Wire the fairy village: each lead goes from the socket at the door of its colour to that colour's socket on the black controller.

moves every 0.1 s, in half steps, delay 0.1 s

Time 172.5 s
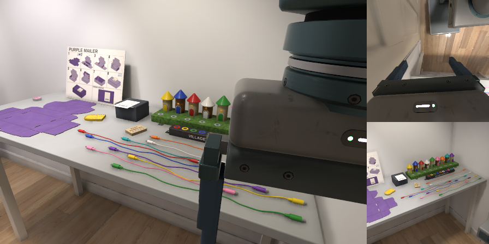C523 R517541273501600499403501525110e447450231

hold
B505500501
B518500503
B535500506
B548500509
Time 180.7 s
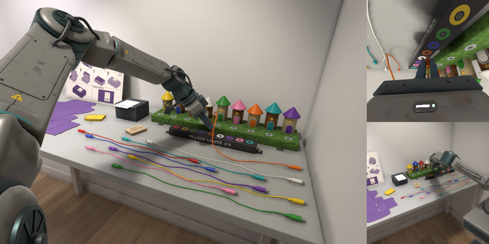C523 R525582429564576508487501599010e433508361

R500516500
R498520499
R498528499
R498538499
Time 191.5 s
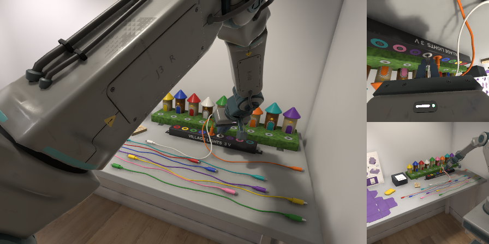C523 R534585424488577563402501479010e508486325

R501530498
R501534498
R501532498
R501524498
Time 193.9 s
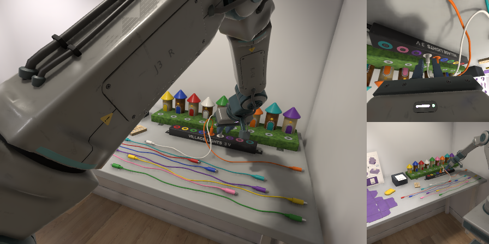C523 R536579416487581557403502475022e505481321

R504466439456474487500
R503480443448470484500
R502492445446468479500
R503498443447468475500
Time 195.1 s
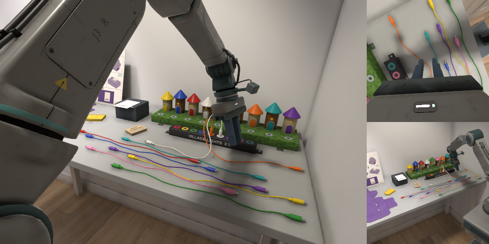C523 R540577384539587470439500421022e475479340

R518520464467468453500
R519524467471468452500
R524540471478476464500e438540545
R525548473486484475500
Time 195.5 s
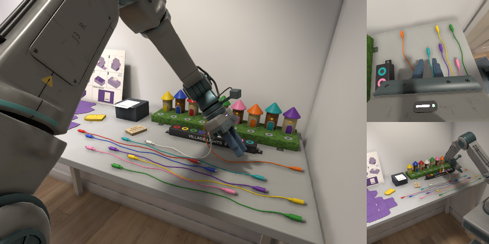C523 R544583377567566466455499411022e462483347

R519538484494492487500
R509518493
hold
hold
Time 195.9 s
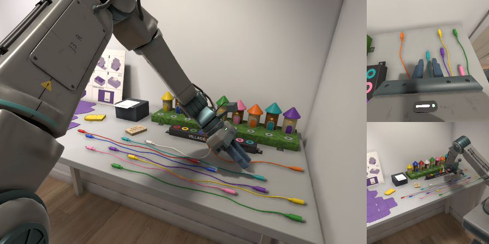C523 R546586376570563467457500410022e459488351

hold
R515508495500502500500
R530518488
R542530480497504501500
R540532479
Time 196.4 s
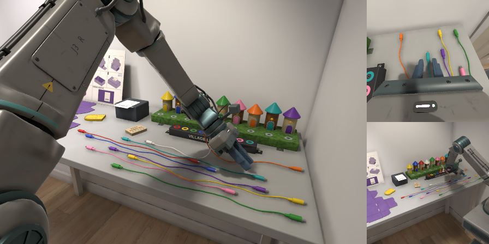C523 R550589374570563466456500410022e463490353

R527530487500502500500
R515524495
R504514500
R501504498500500500478
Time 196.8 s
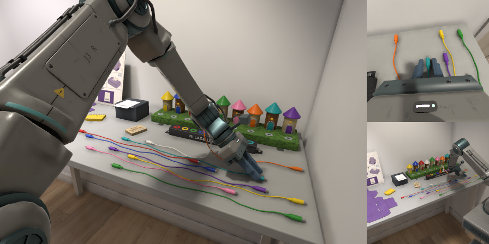C523 R555594372569563465455499411022e465494355

R500502500
hold
hold
R500498500
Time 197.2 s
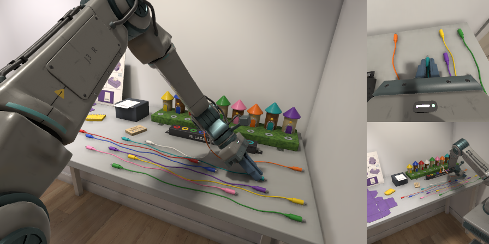C523 R555594372569563465455499411010e465494355

R500474500
R499448502501500503500
R496428505509510516500
R494424510516520530500
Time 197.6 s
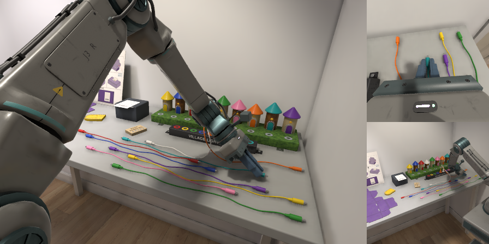C523 R554588372568564465455499411010e467487350

R494430515524526539500
R493440519528528543500
R492448527533530543500
R495452535535530542500
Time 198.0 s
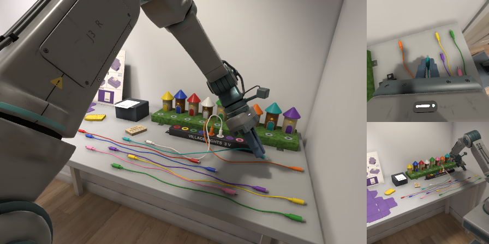C523 R553575375542585468440500420010e480478337

R497458542536530540500
R498460549539530538500
R502468556539530537500
R504472562543530534500
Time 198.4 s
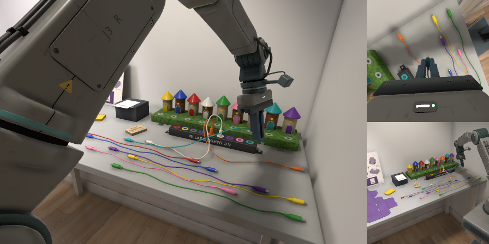C523 R552567383512598486424500435010e491478330

R507482565544530532500
R510484568545530528500
R514490570546530526500
R516496570548530525500
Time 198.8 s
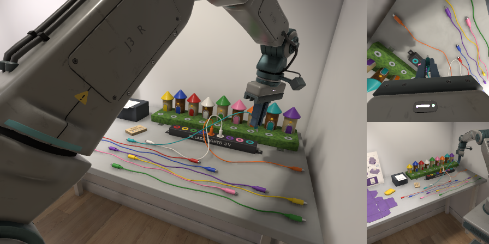C523 R554563398490598519411501454010e500481326

R515508566550530521500
R518522560549530519500
R515550551546528515500
R515574540541524511500
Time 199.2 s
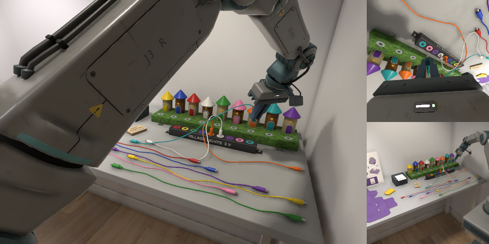C523 R557565409485586549405500470010e509484321

R508580523526516506500
R503570510
R499546504
R499522502
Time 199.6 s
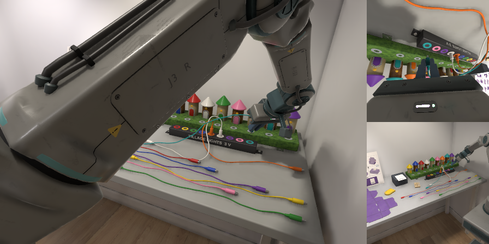C523 R559579414487577563402501479010e516490320

R501506498
hold
hold
hold
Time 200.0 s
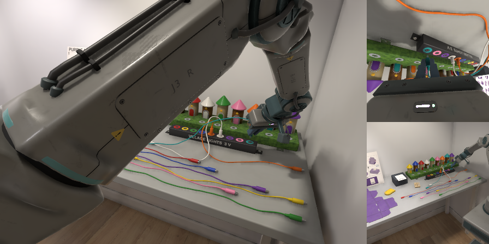C523 R559581414487577563402501479010e516491320

hold
R498508499
R499516497500502500500
R499520497
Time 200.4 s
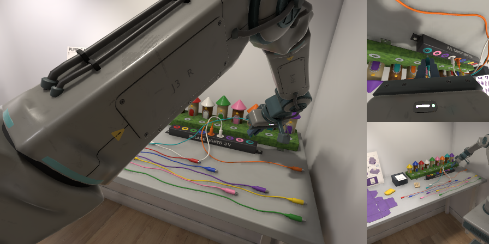C523 R559582413487577562402501479010e516491320

R501520498
R501522498
R501524498
R501530498
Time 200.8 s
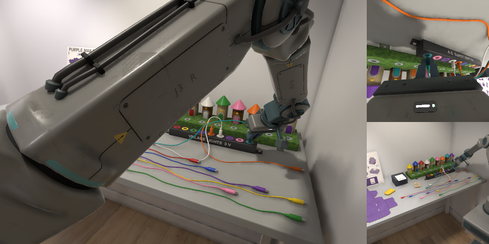C523 R559585413488577563402501479010e518493320

R498532499497500501500
R498528499
R498522499
R498510499
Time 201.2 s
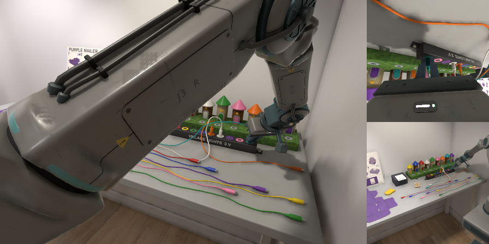C523 R559587413488576564402501479010e519494319

R499498502
R499496502
hold
hold
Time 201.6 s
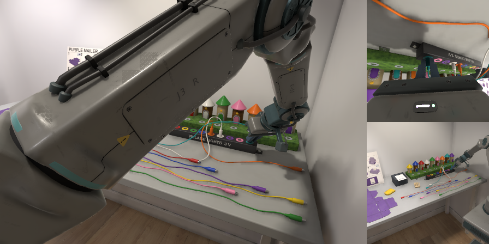C523 R559587413487577562402500479010e518493320

R498496499500500500512
hold
hold
hold
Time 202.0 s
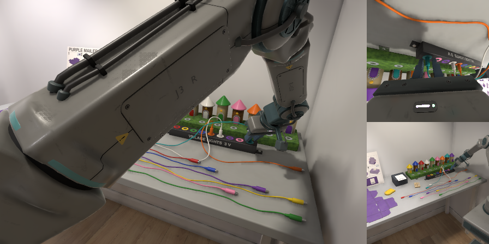C523 R558586413487577562402500479022e517493320

R504490491e494490498
R506470474
R494450455496498500500
R469440441484490496500
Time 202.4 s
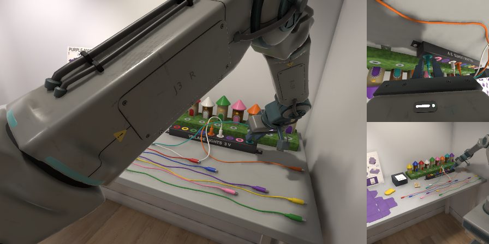C523 R559583410487578562402500479022e515488318

R444448446471482493500
R429470462459474489500
R428494476453468484500
R429504483450466481500
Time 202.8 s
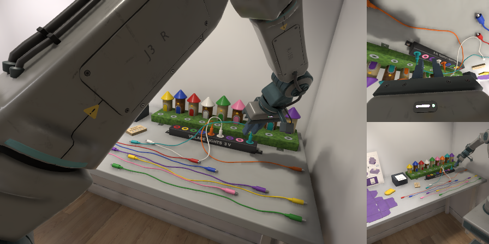C523 R548574400485589543406500467022e502478321

R429504483451466477500
R430504486452466475500
R432506487455466472500
R435506490456468468500
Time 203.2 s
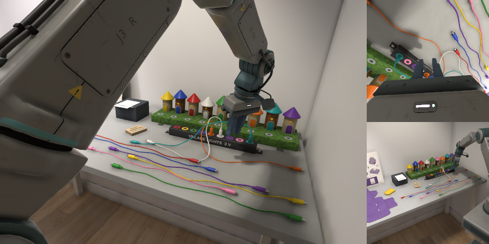C523 R535574397494599509416500446022e488476331

R435506492457468466500
R436504493460468465500
R438508493461466462500
R440506494464466460500
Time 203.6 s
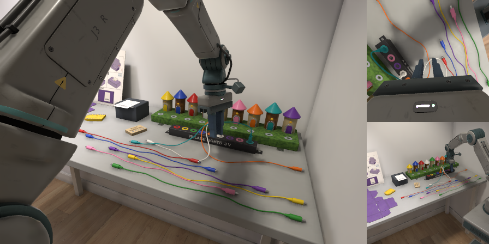C523 R521575396522595480432500427022e471477339

R439508496466468459500
R441510497470468456500
R441514499472468455500
R436520499475468454500e390534529
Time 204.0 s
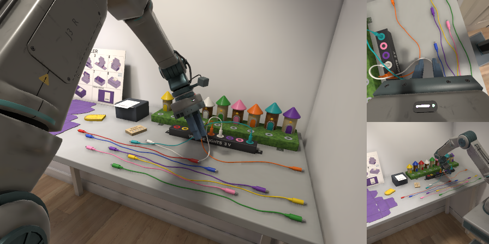C523 R510577396551581470448500414022e453480345

R443534497480474462500
R459550495490484477500
R481548493
R493530495499500497500
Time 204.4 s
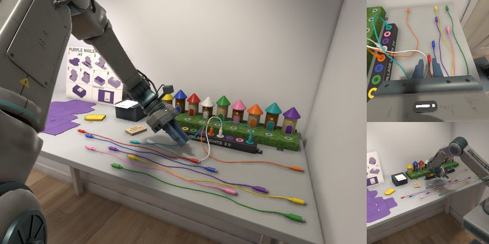C523 R500584395571564471462500408022e439487350

R496510499
hold
hold
hold
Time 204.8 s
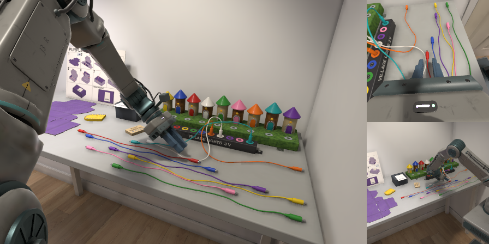C523 R500586395572563470462500408022e439488351

hold
R517510496
R534520490
R544530485
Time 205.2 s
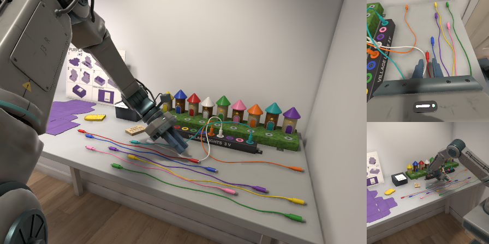C523 R503588394571563470462500408022e440489352

R540532485
R528530489499500502500
R515524495
R505514498
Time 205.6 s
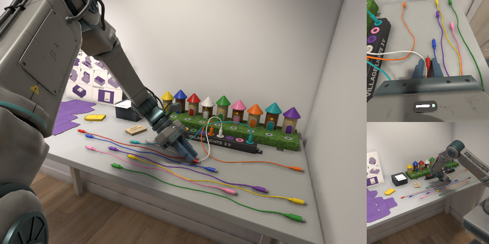C523 R509594392571564470461499408022e443492354

R500506500500500500478
hold
R498502499500500500500
hold
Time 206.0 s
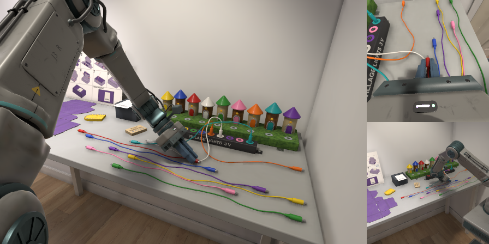C523 R509594392571564470461500408011e443492354

R498498499
R498474499
R497446503501502503500
R492422510507510516500
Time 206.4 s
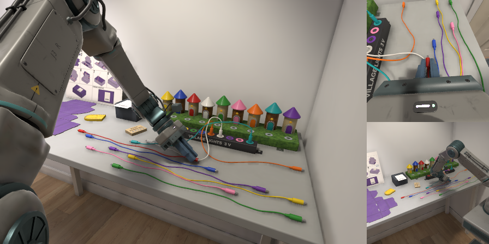C523 R508590392571564470461500408010e443489352

R485418516514520529500
R481426521521528540500
R477440527526532544500
R473450537530532546500
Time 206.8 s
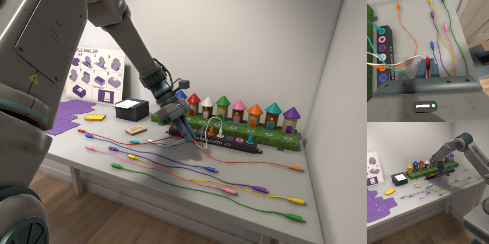C523 R505575396548582470446500416010e453478344

R470454544532532545500
R469460552534532541500
R467466558535532537500
R469474565538532536500
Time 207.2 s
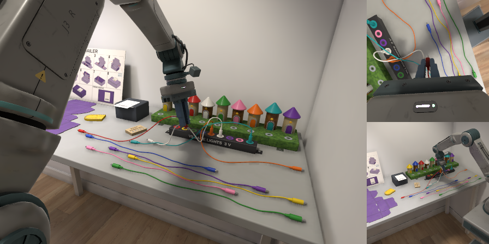C523 R499567406517597484429500430010e463474339

R470478568540532535500
R472482573543532534500
R475486576544532530500
R481490578548534527500
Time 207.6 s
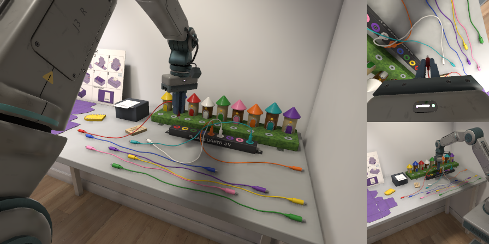C523 R492563422492598515414501450010e469473336

R487494579548534525500
R496504578550532521500
R502518574549530519500
R506548562546528515500
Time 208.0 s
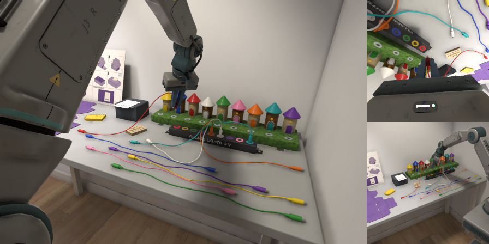C523 R491564435485588545406501467010e475473334

R509574549539526511500
R509586527524516505500
R505576510510508502500
R500548500
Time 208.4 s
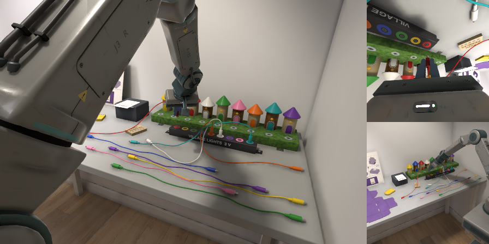C523 R493578442487577563402501479010e487480336

hold
hold
hold
R500502500
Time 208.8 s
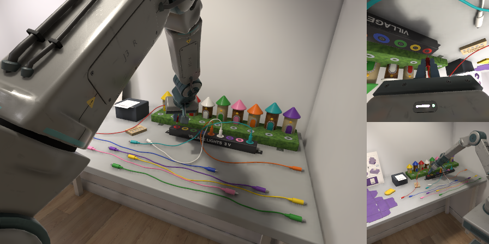C523 R493581442487577563402501479010e488481336

hold
hold
R500508500
R500514500
R500520500
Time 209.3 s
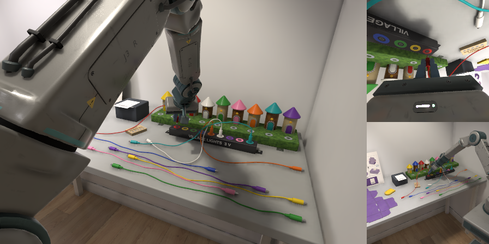C523 R493582442487577563402501479010e489482337

R500520500
R501522498
R501522498
R501528498
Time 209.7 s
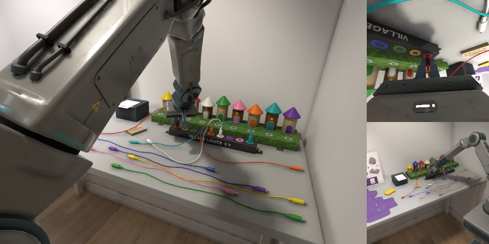C523 R493585442487577563402501479010e491484337

R501534498
R501534498
R501522498
R501510498
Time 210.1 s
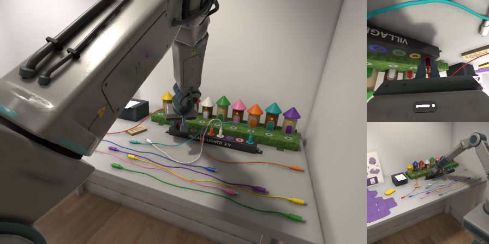C523 R493587442487575564402502479010e494486337

R501498498
R500494500
hold
hold
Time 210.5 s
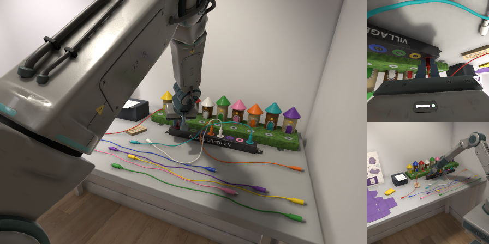C523 R493587442487577562402501479010e491485338

R500500500
hold
hold
hold
